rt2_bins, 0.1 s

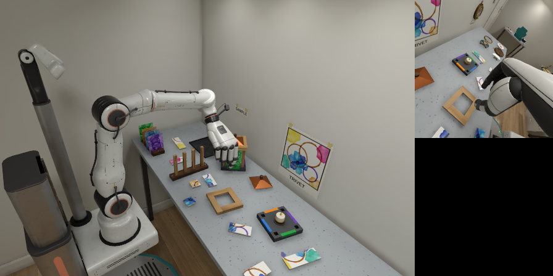R 542 -115 232, 1 -1 -100, -4 -100 1, 22, tips 21 36 177, 21 97 178, 9 62 105, -14 57 94, -31 56 84. Base. Camera -94 -799 903, 53 68 -51, 80 -60 2

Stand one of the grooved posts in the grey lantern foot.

0 121 147 129 128 128 128 213 128 128 128 128 128 128 128 128 128 128 128 128 128 128 128 128 128 128
